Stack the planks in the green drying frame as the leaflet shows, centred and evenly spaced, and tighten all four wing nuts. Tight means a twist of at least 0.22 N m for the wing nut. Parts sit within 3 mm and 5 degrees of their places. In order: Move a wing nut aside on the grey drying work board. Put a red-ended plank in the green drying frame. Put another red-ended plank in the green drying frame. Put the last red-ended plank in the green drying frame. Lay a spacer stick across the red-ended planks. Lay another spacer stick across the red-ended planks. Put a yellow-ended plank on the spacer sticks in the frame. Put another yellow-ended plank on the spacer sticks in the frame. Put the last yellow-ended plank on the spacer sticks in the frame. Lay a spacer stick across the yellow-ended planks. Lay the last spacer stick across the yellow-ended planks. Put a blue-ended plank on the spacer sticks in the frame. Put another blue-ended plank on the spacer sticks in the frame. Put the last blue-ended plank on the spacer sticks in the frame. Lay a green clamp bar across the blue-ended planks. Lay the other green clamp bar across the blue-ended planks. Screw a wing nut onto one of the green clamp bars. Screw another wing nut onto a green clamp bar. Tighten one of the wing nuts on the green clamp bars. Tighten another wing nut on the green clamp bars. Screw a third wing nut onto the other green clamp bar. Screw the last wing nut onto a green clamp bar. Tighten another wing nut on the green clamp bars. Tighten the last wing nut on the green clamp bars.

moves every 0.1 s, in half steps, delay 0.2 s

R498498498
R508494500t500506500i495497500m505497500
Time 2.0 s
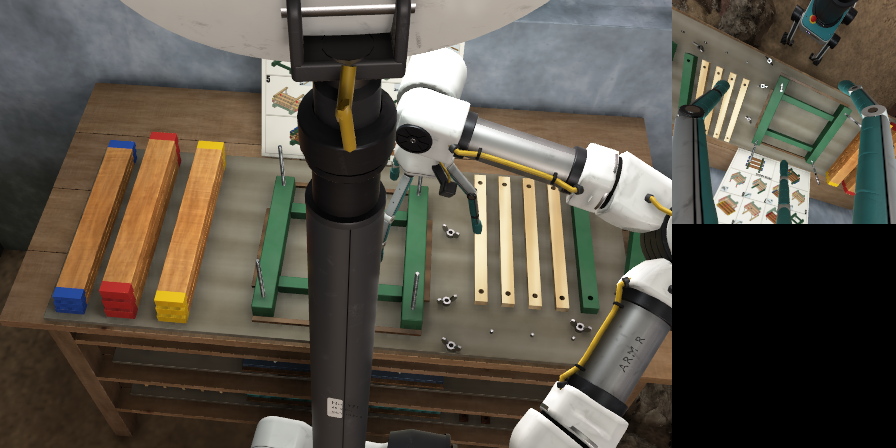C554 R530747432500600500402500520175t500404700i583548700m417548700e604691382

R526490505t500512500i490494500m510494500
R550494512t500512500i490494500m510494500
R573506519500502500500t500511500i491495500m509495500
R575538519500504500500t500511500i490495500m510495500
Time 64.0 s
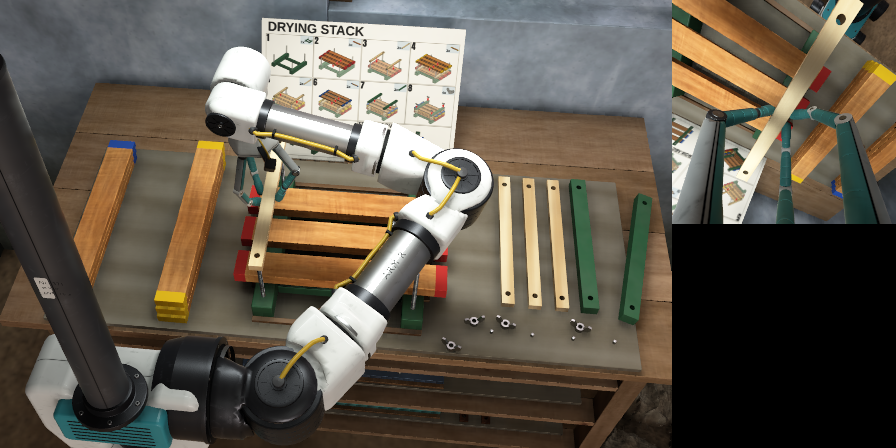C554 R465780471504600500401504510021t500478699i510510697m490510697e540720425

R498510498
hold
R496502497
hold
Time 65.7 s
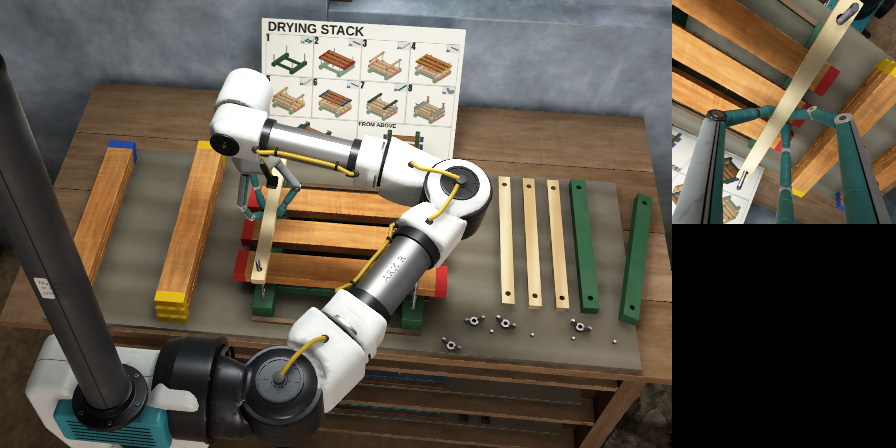C554 R465792471504600500401504510021t500478699i510510697m490510697e541727425

R498534498
R498526498
R498520498
R496514497
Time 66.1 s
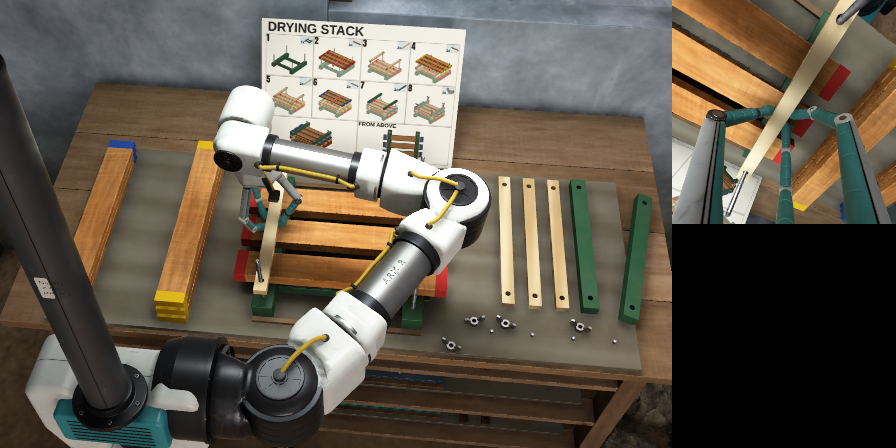C554 R465801471504600500401504510021t500478699i510510697m490510697e541732425

hold
hold
hold
R498498500t500506499i498497499m502497499
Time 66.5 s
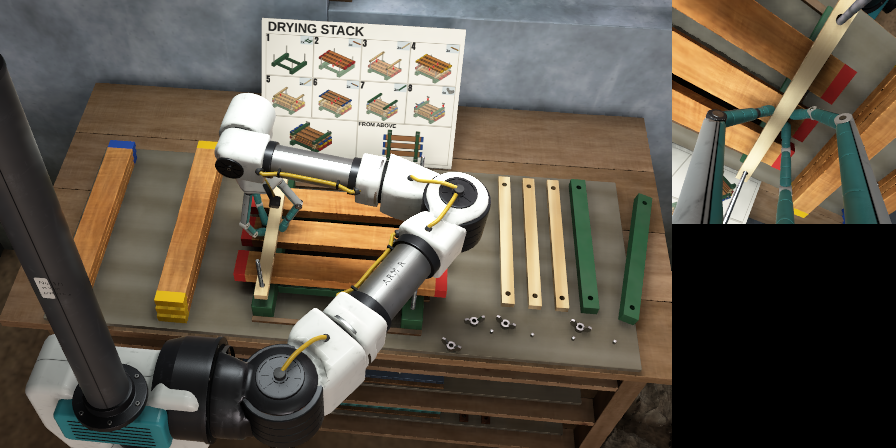C554 R465804471504600500401504510021t500478699i510510697m490510697e541734425

R498496500t500501500i500500501m500500501
Rt500499500i501500500m499500500
R498494498t500498500i502500500m498500500
R498482498t500498500i502501500m497501500e502488498
R502468498t500498500i503501500m497501500e507480495
R526454499t500492500i511504501m489505501
R557448499t500493500i512504501m488504501
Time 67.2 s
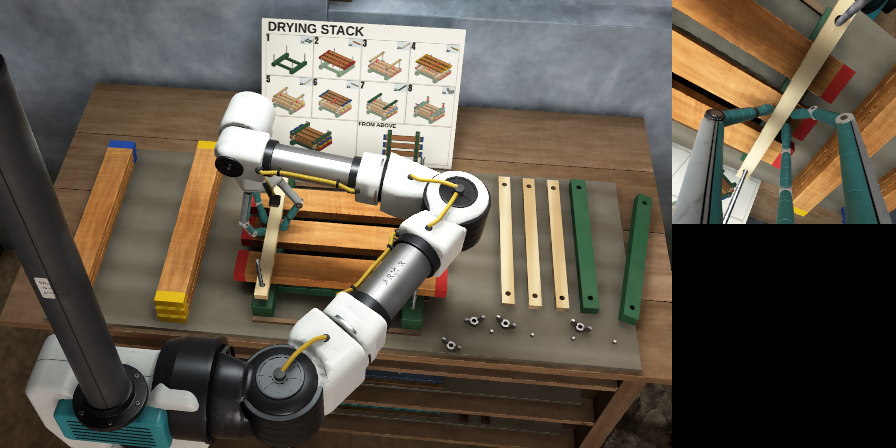C554 R465802471504600500401504510026t500475700i512511697m488511698e541733425

R593452500500500502500t500496500i511503502m489503502
R617462501m494501501
R631476501
R635482502i501500500e563496422
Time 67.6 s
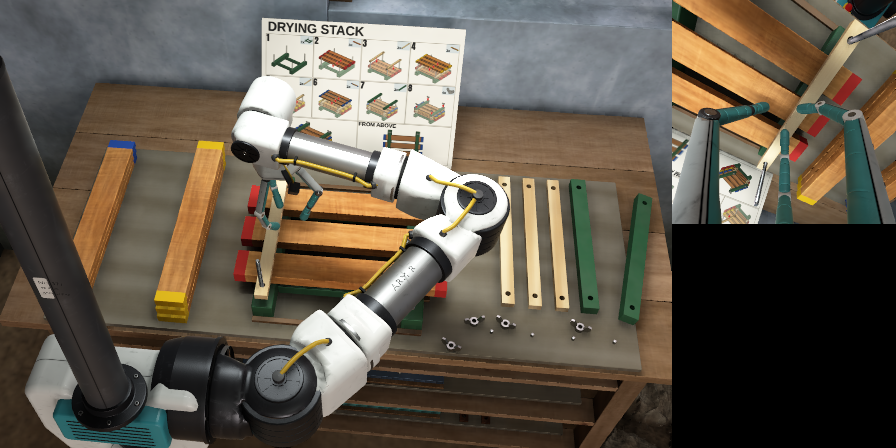C554 R476794471503600500401503510048t500468700i525515699m475516699e547729420

R633488502i501500500m499500500e557496423
R633490502500500500500
R633494502
R635496502
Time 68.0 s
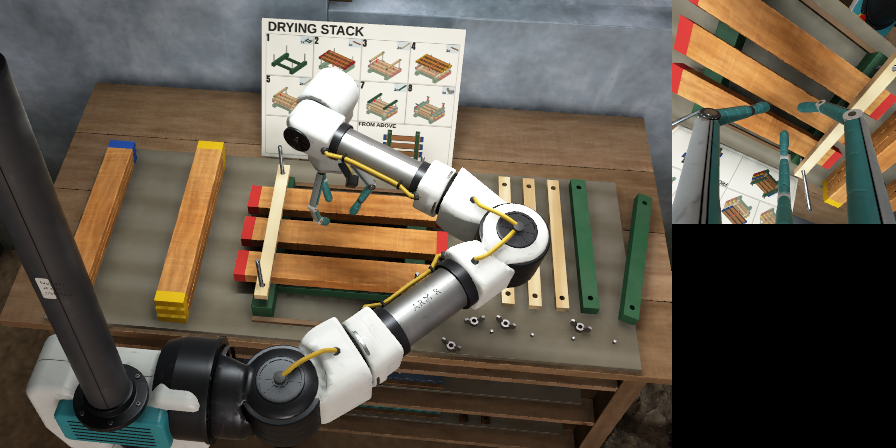C554 R500792472502600500401502510049t500468700i527515699m473516700e559728406

R635496504
R635498502500502500500
R633500502e523500449
R633504502500500500500
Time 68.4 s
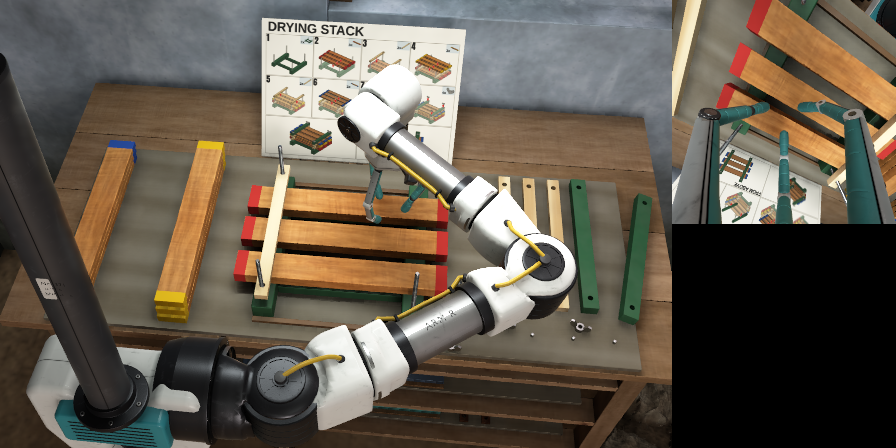C554 R525791473502600500401502510050t500468700i527515700m473516700e566730393

R633506502
R633512502
R633520502502500500500
R629530503
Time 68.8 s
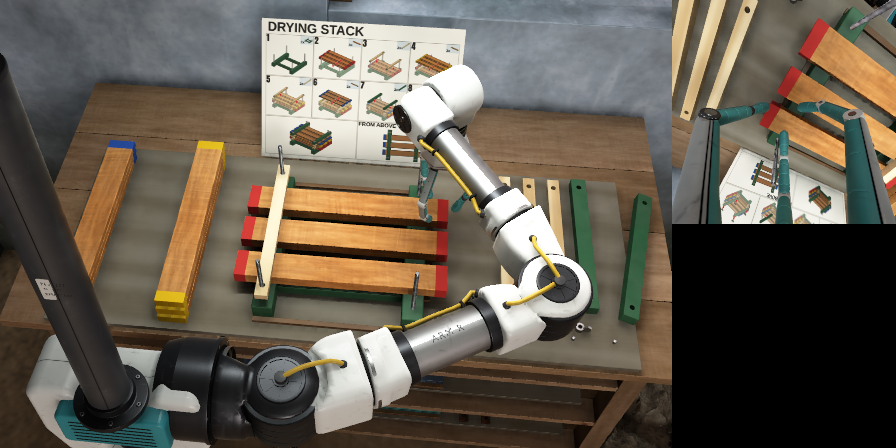C554 R549792473501600500401501510050t500468700i527515700m473516700e569730385

R621544502
R609558500
R581568501
R553570499e499514508
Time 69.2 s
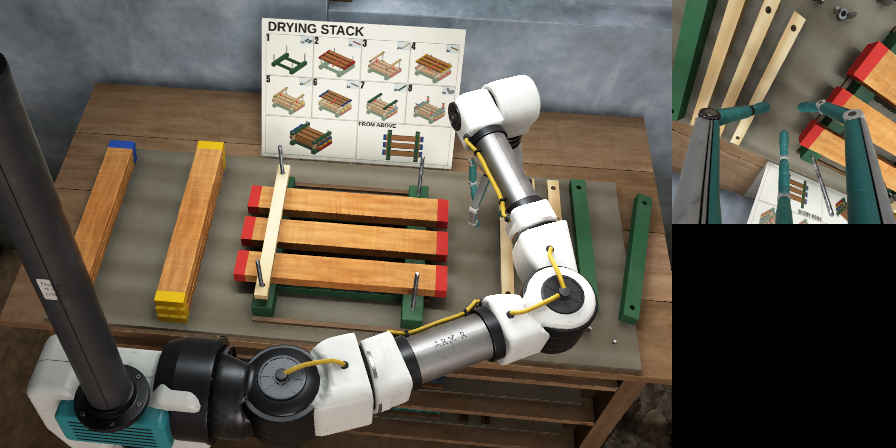C554 R572799474500600500401500510050t500468700i527515700m473516700e571732382

R524558499
R508542499
R500522498
hold
